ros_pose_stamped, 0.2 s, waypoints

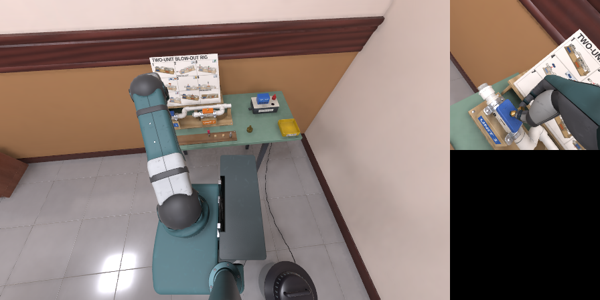R 312 -668 176, 0 0 -100, 33 -94 0, 1, tips 15 34 124, 16 56 126, 6 45 63. Base. Head -90 58. Camera -60 104 912, 0 -53 -85, -100 0 0
pose: {position: {x: 0.3120, y: -0.6680, z: 0.1761}, orientation: {x: 0.986, y: 0.169, z: 0.000, w: 0.001}}
gripper: {position: 0.0012}
thumb: {thumb_x: 0.0150, thumb_y: 0.0345, thumb_z: 0.1242}
index: {index_x: 0.0159, index_y: 0.0564, index_z: 0.1257}
middle: {middle_x: 0.0064, middle_y: 0.0448, middle_z: 0.0626}
base: {forward: 0.0000, left: 0.0000, turn_left: 0.000}
head: {pan: -1.572, tilt: 1.014}

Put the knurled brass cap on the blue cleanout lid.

pose: {position: {x: 0.3132, y: -0.6681, z: 0.1660}, orientation: {x: 0.986, y: 0.169, z: 0.001, w: 0.001}}
gripper: {position: 0.0000}
thumb: {thumb_x: 0.0165, thumb_y: 0.0477, thumb_z: 0.1195}
index: {index_x: 0.0180, index_y: 0.0427, index_z: 0.1206}
middle: {middle_x: 0.0064, middle_y: 0.0449, middle_z: 0.0625}
base: {forward: -0.0001, left: 0.0000, turn_left: 0.000}
